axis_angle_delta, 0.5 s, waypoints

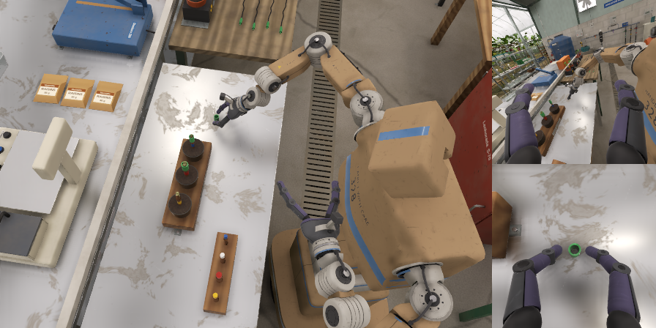R 467 -532 28, 60 -22 -77, -35 -94 0, 37, tips 0 -27 146, 0 26 147. L 280 -12 462, 4 -100 -7, -97 -2 -25, 126, tips 0 75 146, 0 -74 147. Base. Camera 520 392 1387, -9 -46 -88, -99 12 4

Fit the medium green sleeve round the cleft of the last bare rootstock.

right position: 0.1 -0.1 -0.5; rotation: -0.14 -0.99 -0.10 0.2; gripper: 1.9; thumb: 0.0 1.0 0.0; index: 0.0 -0.9 0.0
left position: 0.0 0.0 0.0; rotation: -0.68 -0.71 -0.18 0.1
base: 0.0 0.0 0.0
